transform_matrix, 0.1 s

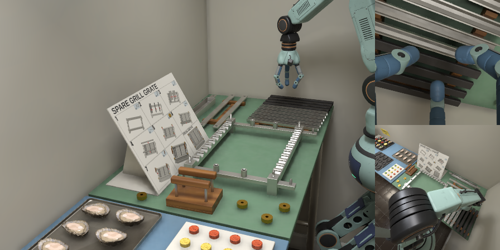R 272 -281 145, -2 2 -100, 87 -50 -2, 45, tips 0 -31 146, 26 15 146, -26 15 146. Base. Camera 424 1450 664, 15 -91 -38, -99 -15 -4
matrix: 0.497 0.868 -0.015 0.272 0.868 -0.497 0.021 -0.281 0.010 -0.024 -1.000 0.145; gripper: 0.045; thumb: 0.000 -0.031 0.146; index: 0.026 0.015 0.146; middle: -0.026 0.015 0.146
base: 0.000 0.000 0.000

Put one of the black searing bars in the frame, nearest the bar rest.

matrix: 0.765 0.644 -0.014 0.251 0.644 -0.765 0.020 -0.324 0.002 -0.024 -1.000 0.126; index: 0.027 0.015 0.146; middle: -0.027 0.015 0.146
